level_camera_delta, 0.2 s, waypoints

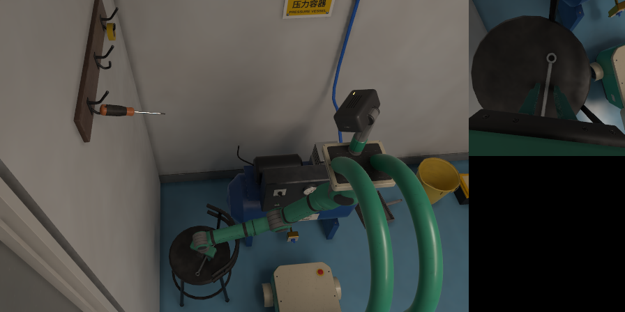R -116 2057 785, 4 100 9, 91 0 -41, 36. Camera 2543, 2 82 58, 100 -2 0

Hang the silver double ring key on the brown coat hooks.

R501503502513500494500
